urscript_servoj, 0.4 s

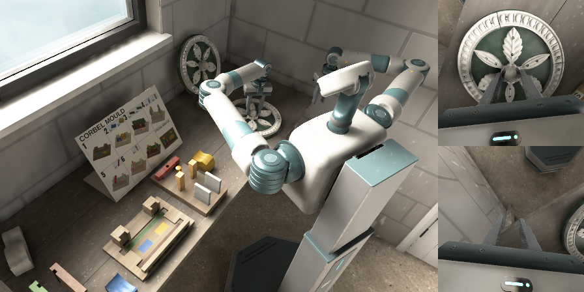R joints 106 78 -110 114 -89 84 -127, 485 -483 88, 0 0 -100, 30 96 0, 41. L joints 88 -4 -93 74 88 -87 53, 599 -149 55, 0 0 -100, 43 90 0, 48. Torso joints 691. Base. Camera -373 756 1116, 57 -42 -71, -53 -84 7
servoj([1.8561, 1.3560, -1.9230, 1.9963, -1.5495, 1.4736, -2.2131]) # right
rq_move(173) # right
servoj([1.5287, -0.0742, -1.6225, 1.2900, 1.5392, -1.5136, 0.9223]) # left
rq_move(160) # left
set_torso([0.691])
set_base([0.000, 0.000, 0.0000])

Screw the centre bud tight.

servoj([1.8631, 1.3563, -1.9190, 1.9962, -1.5438, 1.4835, -2.2136]) # right
servoj([1.5376, -0.0753, -1.6239, 1.2898, 1.5484, -1.5144, 1.8523]) # left
set_torso([0.686])
set_base([0.000, 0.000, 0.0002])
